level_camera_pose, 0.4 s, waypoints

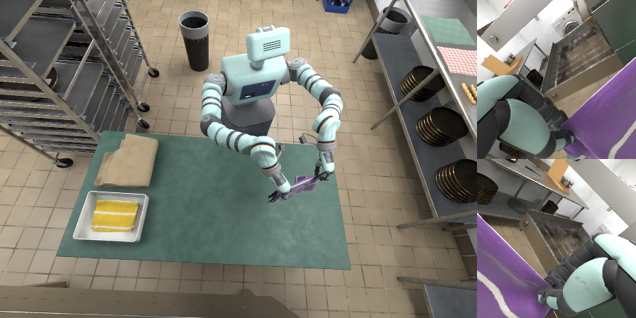R 213 747 222, 20 97 -12, 49 -21 -85, 0, tips 13 28 104, 17 41 105, 4 41 105. L 357 747 289, -5 97 -24, -33 21 92, 0, tips 12 -29 104, 18 -41 105, 5 -42 106. Base. Camera 1147, 6 90 43, 100 -7 0
R553687306520597488549479415000t500500500i500500500m500500500 L589687322495597476467521592000t500500500i500500500m500500500 B500500500

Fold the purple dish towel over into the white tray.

R553687306521597488549479415000t502520492i500487494m500495497 L590686323495597476467521592000t503483493i497514493m499508496
